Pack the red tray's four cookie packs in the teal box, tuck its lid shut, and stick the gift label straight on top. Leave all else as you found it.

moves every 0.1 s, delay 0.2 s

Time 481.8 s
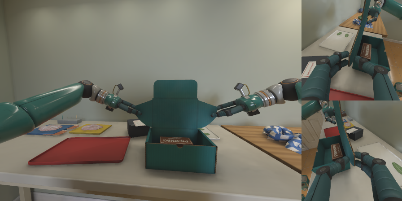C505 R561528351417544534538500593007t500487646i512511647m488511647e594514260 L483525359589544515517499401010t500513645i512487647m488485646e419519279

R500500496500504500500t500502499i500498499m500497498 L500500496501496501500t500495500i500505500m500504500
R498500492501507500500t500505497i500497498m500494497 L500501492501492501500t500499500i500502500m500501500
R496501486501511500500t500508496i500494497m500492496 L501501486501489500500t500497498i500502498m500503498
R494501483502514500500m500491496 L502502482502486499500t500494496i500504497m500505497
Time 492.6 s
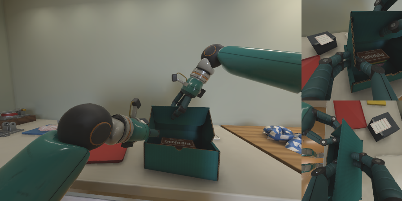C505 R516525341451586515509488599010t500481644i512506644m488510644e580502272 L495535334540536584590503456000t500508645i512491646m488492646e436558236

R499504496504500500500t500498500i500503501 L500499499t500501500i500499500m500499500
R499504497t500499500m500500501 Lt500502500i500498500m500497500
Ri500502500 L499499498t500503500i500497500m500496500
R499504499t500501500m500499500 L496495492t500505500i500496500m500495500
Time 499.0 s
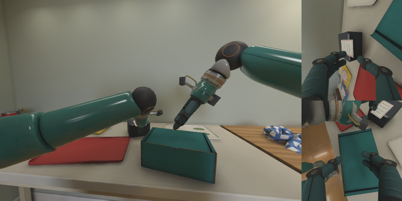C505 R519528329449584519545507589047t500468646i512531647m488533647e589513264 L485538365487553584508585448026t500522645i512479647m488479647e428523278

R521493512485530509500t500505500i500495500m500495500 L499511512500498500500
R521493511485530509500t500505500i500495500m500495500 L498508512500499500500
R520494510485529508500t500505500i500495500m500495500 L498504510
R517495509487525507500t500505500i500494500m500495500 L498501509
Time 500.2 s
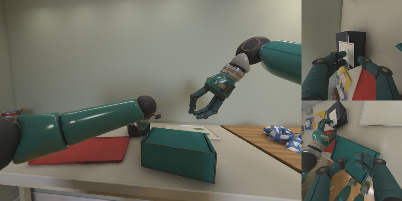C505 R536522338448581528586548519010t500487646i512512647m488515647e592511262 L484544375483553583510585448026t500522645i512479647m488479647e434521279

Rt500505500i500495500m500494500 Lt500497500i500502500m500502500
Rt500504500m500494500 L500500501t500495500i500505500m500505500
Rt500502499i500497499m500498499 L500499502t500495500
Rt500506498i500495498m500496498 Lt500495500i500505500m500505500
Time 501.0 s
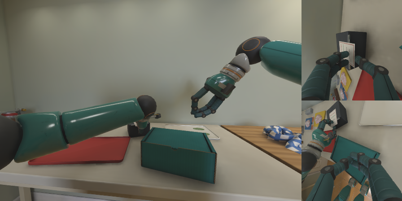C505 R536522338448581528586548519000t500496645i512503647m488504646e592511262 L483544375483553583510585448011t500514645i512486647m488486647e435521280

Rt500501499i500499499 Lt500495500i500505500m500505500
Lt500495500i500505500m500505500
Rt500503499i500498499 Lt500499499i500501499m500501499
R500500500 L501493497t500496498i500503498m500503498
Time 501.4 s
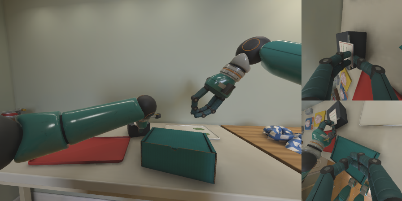C505 R536522338448581528586548519000t500495645i512504646m488505646e592511262 L484544375483553583510585448001t500509646i512491647m488491647e435521280

L503483494t500493496i500506497m500505497
L505471489t500492496i500507497m500506498e497490505
Rt500502499 L508463484m500504498e497487506
L517461481500504500500t500499499i500502499m500501500
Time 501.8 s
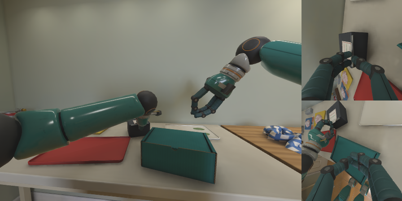C505 R536522338448581528586548519000t500495645i512504646m488505646e592511262 L484539373483553583510585448000t500506645i512493646m488494645e434520280

L528463481500509500500
L538465478500514500500t500501501i500499501m500499501
L544470474499519500500m500498501
L540481466499524500500e494499501
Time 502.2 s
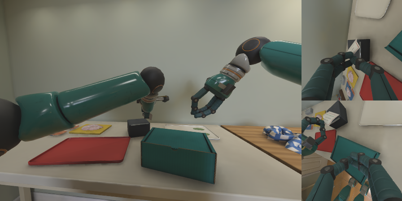C505 R536522338448581528586548519000t500495645i512504646m488505646e592512262 L494522365492553585505585448000t500505643i512496645m488496645e434515282

L534491458500527500500t500499500i500501500m500499500e483506497
L527501455500524500500t500498499m500501499e482512494
L522506457500519499500i500502499m500502499e488513493
L517511464499511500500t500498499
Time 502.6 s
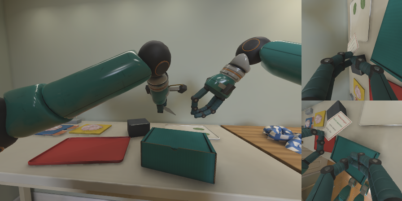C505 R536522338448581528586548519000t500495645i512504646m488505646e592512262 L511515348522553582486585449000t500505644i512495646m488495646e432515283

L513510473500504500500
L509507484t500499500i500501500m500501500
hold
hold
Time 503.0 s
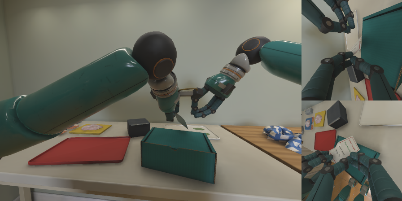C505 R536522338448581528586548519000t500495645i512504646m488505646e592511262 L518518334533553578479585452000t500505644i512495645m488495645e430520280

hold
L500500500499497499500
L500500499498492498500
L500501497498489496500
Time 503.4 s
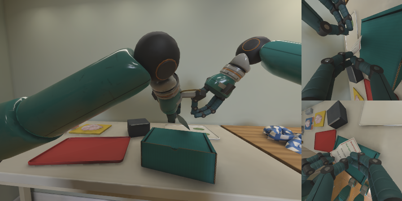C505 R536522338448581528586548519000t500495645i512504646m488505646e592511262 L518519333533553578480585451000t500505644i512495646m488495646e431520280

L500501497497487495500
L500501497497485495500
L500500497497485495500
L500500497497485495500
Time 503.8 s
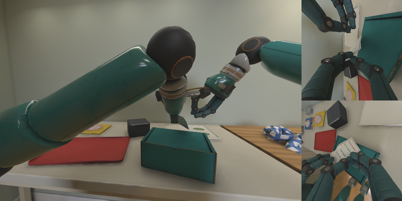C505 R536522338448581528586548519000t500495645i512504646m488505646e592511262 L518519332522555581494583445000t500505644i512495646m488495646e437522279

L500499498497485495500
L501499498497485495500
L500500497497485495500e519496498
L500501497497485496500
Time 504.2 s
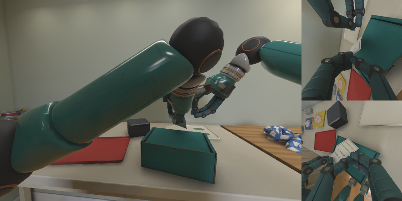C505 R536522338448581528586548519000t500495645i512504646m488505646e592511262 L517519331508557582514580442000t500505644i512495646m488495646e446523278

L500500498498486496500
L500500498498489496500
L500500499498492497500
hold
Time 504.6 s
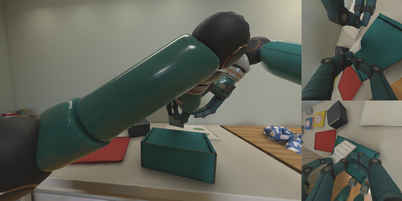C505 R536522338448581528586548519000t500495645i512504646m488505646e592511262 L517519330495561579532576444000t500505644i512495646m488495646e454521276

L500500500500499500500
hold
hold
L501507496499500500500
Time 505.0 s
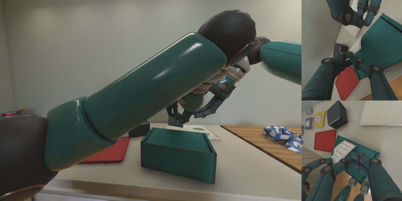C505 R536522338448581528586548519000t500495645i512504646m488505646e592512262 L517519330492562578536575445000t500505644i512495646m488495646e457521276

L502514493498499500500
L501516492497499501500
L500515492495499502500
L499514493494500502500
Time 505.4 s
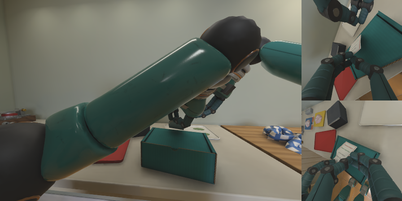C505 R536522338448581528586548519000t500495645i512504646m488505646e592512262 L517523328491563577537574443000t500505644i512495646m488495646e457523275

L499513494493500502500
L499513494493500502500e516518480
L499513494493500502500e520523474
L499509495m500502500e511513485
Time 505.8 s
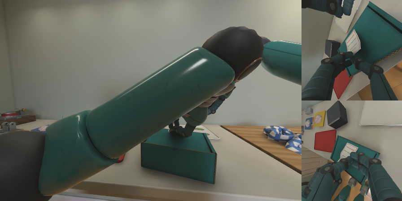C505 R536522338448581528586548519000t500495645i512504646m488505646e592512262 L517529325489570571535570437000t500505644i512495646m488495646e458525273

L499502499499500501500m500501500
hold
hold
hold
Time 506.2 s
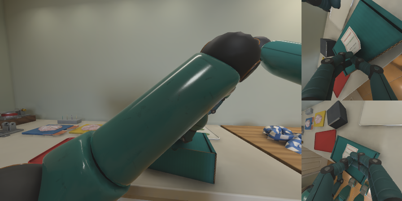C505 R536522338448581528586548519000t500495645i512504646m488505646e592511262 L516532324487573567534566433000t500505644i512495646m488495646e463531266

L500502499t500498499
L500505499499500500500
L500506499
L500499501500500500500t500498499i500502499m500503499
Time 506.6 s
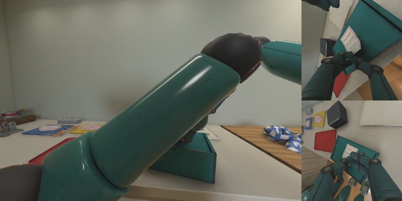C505 R536522338448581528586548519000t500495645i512504646m488505646e592511262 L516533323487573567534566433000t500504644i512495646m488495646e463531266

hold
hold
hold
hold
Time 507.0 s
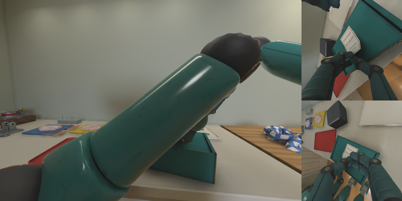C505 R536522338448581528586548519000t500495645i512504646m488505646e592512262 L516532324487574566534566433000t500504644i512495646m488495646e463531266

hold
L500501500t500499500i500501500m500501500
L500503499499500500500
L500505498499499501500
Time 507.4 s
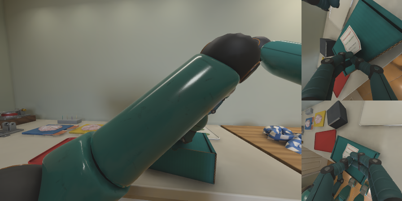C505 R536522338448581528586548519000t500495645i512504646m488505646e592511262 L516533324487574567534566433000t500504644i512495646m488495646e463531266

L501506498499499501500
L501506498t500498499m500502499
L500505499499499500500i500502499
L500505498t500497499m500503499
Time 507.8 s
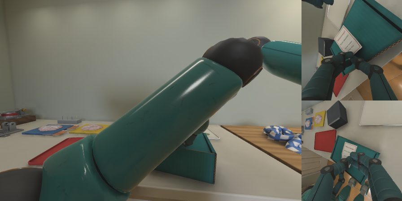C505 R536522338448581528586548519000t500495645i512504646m488505646e592511262 L516535323486574565534566433000t500505644i512496646m488495646e464531265

L500506498499499500500t500496499i500503499m500503499
L500506498499499500500t500495498i500504499m500504498
L500505499499499500500t500494497i500505498m500505498
L500505498499499501500t500494497m500506498
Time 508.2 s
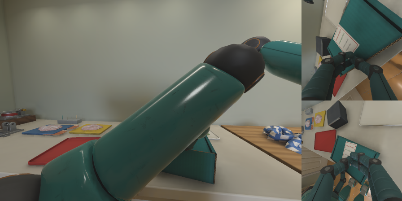C505 R536522338448581528586548519000t500495645i512504646m488505646e592511262 L516537322485575564535565432000t500504645i512496646m488496646e464532264

L500505498t500496498i500504498m500504498
L500505498499499500500t500499500i500501500m500501500
L500505499
L500499501500501500500t500498499i500504498m500504498
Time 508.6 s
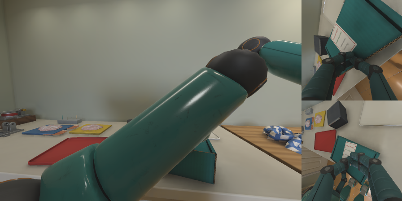C505 R536522338448581528586548519000t500495645i512504646m488505646e592511262 L516539321484576563535565432000t500503644i512496646m488496646e464533264

Lt500496498i500507497m500507497
L500500501500500500500
hold
L500500500i500505498
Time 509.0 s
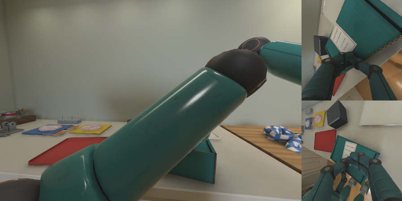C505 R536522338448581528586548519000t500495645i512504646m488505646e592512262 L517539321484576563535564432000t500503644i512496646m488496646e464533263

Lt500495497m500505498
R495502503 Lt500501500i500501500m500501500
R485506509 L500501500
R477510514 Li500501500
R474512516 Lm500501499
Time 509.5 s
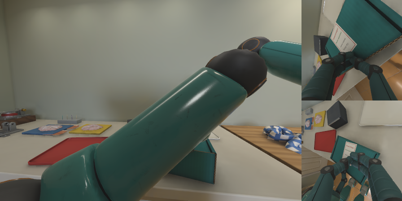C505 R535522339448581528586548519000t500495645i512504646m488505646e592511263 L516539322484576563535564432000t500503644i512496646m488496646e464533263

R474512516 Lt500498499i500503498m500503498
R474511516 Lt500495497i500505497m500505497
R474511516500501500500
R474511515 Lt500501500i500501500m500501500
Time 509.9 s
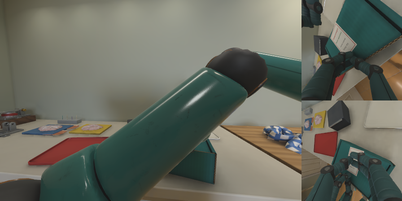C505 R524527345448581527586548519000t500495645i512504646m488505646e583511267 L517539321484576563535564432000t500503644i512496646m488495646e464533263

R476511514501501500500 Li500500501
R479513513 Lt500501501
R486514509 Li500501500m500501500
R494513504 Lt500498499i500503498m500503498
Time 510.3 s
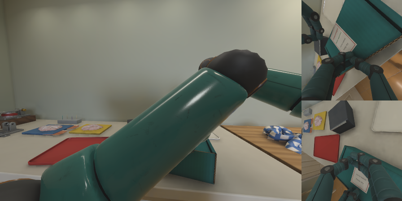C505 R512533352449581528586548518000t500495645i512504646m488505646e571510272 L517539322484576563535564432000t500503643i512495646m488495646e464533263

R499510501 Lt500495498i500505498m500505498
R500505500 Li500505498m500505498
Lt500501501i500501500m500501500
Li500500499
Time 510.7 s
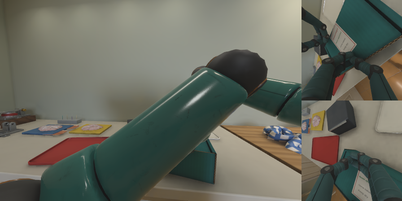C505 R509538354449581528586548518000t500495645i512504646m488505646e569511272 L517539321484576563535564432000t500503643i512496646m488496646e464533263

hold
R500501500 Lt500498499i500503499m500503499
R500502500 Lt500496498i500505498m500505498
R500503501
R500503501 Lt500502501i500501500m500500499
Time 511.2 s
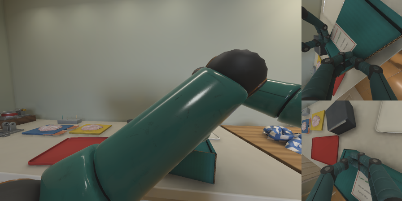C505 R509538354449581529586548518000t500495645i512504646m488505646e569511272 L517539321484576563535564432000t500503643i512495646m488495646e464533263

R500503500 Li500499500
R500504499 Lt500502500i500500499
R500504500 Lt500500499i500502499m500502499
R500500500 L500500500t500501500i500501500m500502500
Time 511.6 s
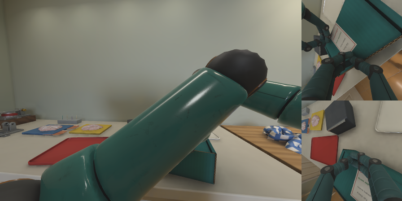C505 R509539354449581529586548518000t500495645i512504646m488505646e569512272 L517539321484576563535564432000t500503643i512495646m488495646e464533263

Lt500501501m500501500
hold
hold
hold
hold
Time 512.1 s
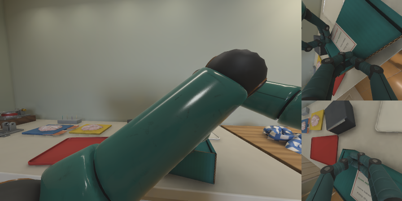C505 R509539354449581529586548518000t500495645i512504646m488504646e569512272 L516539321484576563535564432000t500503643i512495646m488495646e464533263

R502500500
R503501499
R504501498 Lm500501500
R504501498 Li500501500
R503501498
R503501498 Li500502499
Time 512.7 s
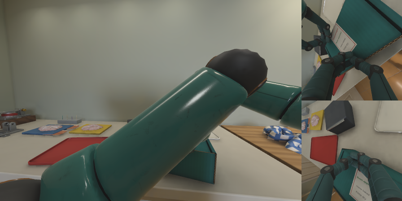C505 R510540354449581529586548518000t500495645i512504646m488504646e570512271 L517539321484576563535564432000t500504644i512495646m488495646e464533263

R504501498
R504500499 Lm500502499
R504500499
R504500499 Lt500497499i500503499m500504498
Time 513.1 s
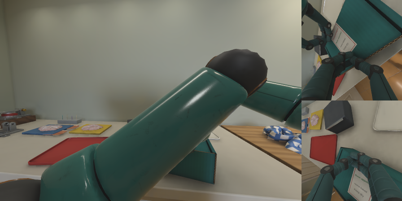C505 R512540353449581529586548518000t500495645i512504646m488503646e571513270 L517539321484576563535564432000t500504644i512496646m488495646e464533263

R502500499 Lt500495498i500505498m500506498
Lt500497499i500503499m500503499
Lt500501501i500501500m500501500
hold
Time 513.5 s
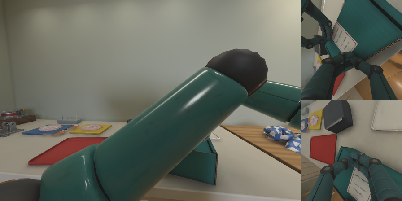C505 R513540352449581529586548518000t500495645i512504646m488503646e572513270 L517539321484576563535564432000t500503644i512496646m488496646e464533263

Lt500501500
L500503500
L500504500
L500504500t500499500i500502499m500502499
L500504500t500497499i500505498m500505498
L500504501t500496498i500506497m500506497
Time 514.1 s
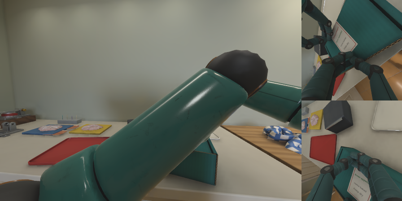C505 R513540352449581529586548518000t500495645i512504646m488504646e572513270 L517539321484576563535564432000t500503643i512495647m488495646e464533263

L499504501
L499504501t500503501i500501499m500501499
Lt500501501i500503499m500503499
Lt500500501
Lt500499500i500504498m500505498
R501500500 Lt500498500i500505498
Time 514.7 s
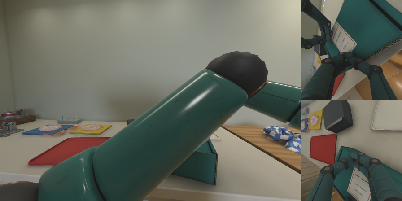C505 R513540352449581529586548518000t500495645i512504646m488503646e572513270 L517540321484576563535564432000t500501642i512495646m488495647e464533263

L499505501t500499500
R502500500 Lt500500501i500504499
hold
R503500500 Lm500505498
Li500505498
hold
L499505502
R500501500
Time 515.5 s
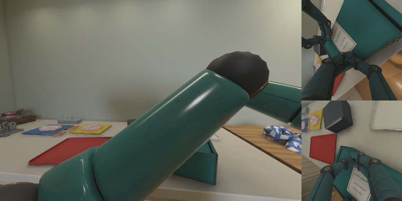C505 R513540352449581529586548518000t500495645i512504646m488503646e573514270 L517540321484576564535564432000t500500643i512494647m488494647e464533263

hold
R501501501
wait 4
R501500501
hold
hold
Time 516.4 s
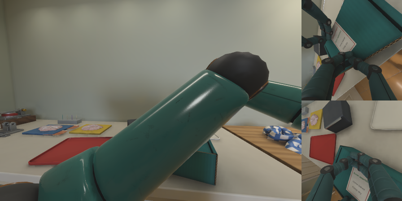C505 R514540352449581529586548518000t500495645i512504646m488503645e573514270 L517540321484576564535565432000t500500643i512495647m488494647e464533263

R500501500
hold
hold
R501501501
hold
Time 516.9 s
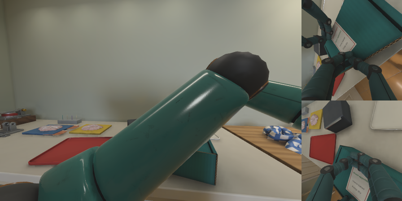C505 R514540352449581529586548518000t500495645i512504646m488503646e573514270 L517540321484576564535565432000t500500643i512495647m488494647e464533263

L499506502
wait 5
R500502502
hold
hold
R500501501 L497495501500503500500m500505498
L492489501500508501500t500507502i500499499m500500499e493505499
L486486501502515501500t500515502i500489500m500489500
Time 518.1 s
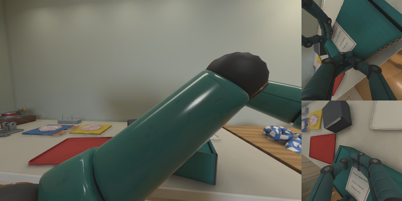C505 R514540352449581529586548518000t500495645i512504646m488503645e573514270 L517540321484575564535565432000t500500643i512494647m488494647e464534263

L481487500503522501500t500521501i500483500m500483500
L478487501503526502500t500517501i500484500m500484500
L478487502503527502500m500490500
L477489504503527501500
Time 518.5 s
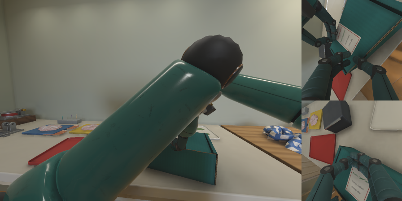C505 R514540352449581529586548518000t500495645i512504646m488503645e573514270 L511534321497574568519567428011t500514645i512487646m488487646e456537264

L476490506503527501500
L475491508503527502500
L475491509503527502500
L476491509503527501500
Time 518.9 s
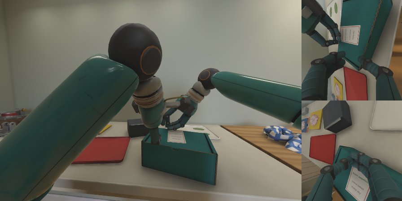C505 R514540352449581529586548518000t500495645i512504646m488503646e573514270 L502529323524570567487571431029t500524645i512477646m488477646e437540265

L477490509503526501500
L481492507502521501500
L486495506502516500500
L492498503501509500500
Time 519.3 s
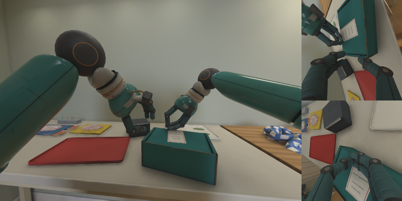C505 R514540352449581529586548518000t500495645i512504646m488503646e573514270 L492524326547568557459574446030t500524645i512477646m488477646e419538265

hold
hold
hold
hold
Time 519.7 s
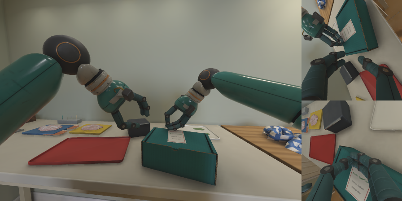C505 R514540352449581529586548518000t500495645i512504646m488503645e573514270 L488523328555567550451574454030t500524645i512477646m488477646e413536265

hold
R500503500
hold
R504504499
R509504499
R513504498500501500500
R514504498
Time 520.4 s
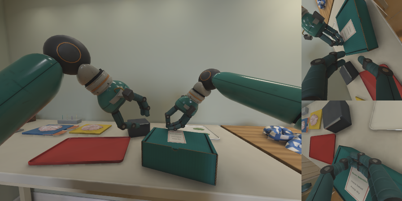C505 R515540352448581529586548518000t500495645i512504646m488501645e574514269 L488523328554567550451574454030t500524645i512477646m488477646e413536265

R513504498m500503501
R512504498499501499500
R513504498t500503499
R514504498500501500500t500502499m500505502
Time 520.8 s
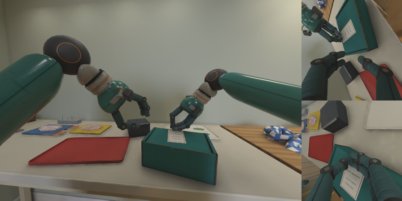C505 R520540351449581529586548518000t500494645i512503646m488500644e577515268 L488523328554567550451574454030t500524645i512477646m488477646e413536265

R512504494500501500500
R509505490
R504505486
R500505483
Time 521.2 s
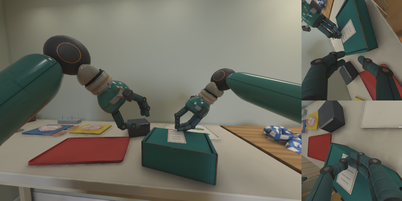C505 R525540348449581530586548516000t500494645i512503646m488500644e581517265 L488523328554567550451574454030t500524645i512477646m488477646e413536265

R498505481t500502499m500505502
R497505481
R496505480
R496504480m500505502
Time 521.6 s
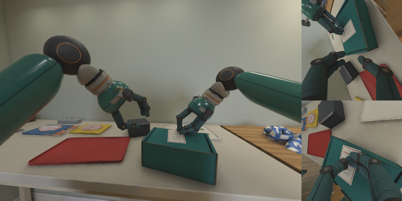C505 R524541342449581530586548516000t500494645i512503646m488501644e584520262 L488523328554567550451574454030t500524645i512477646m488477646e413536265

R497504481
R496504482
R494504483t500501499
R491504486
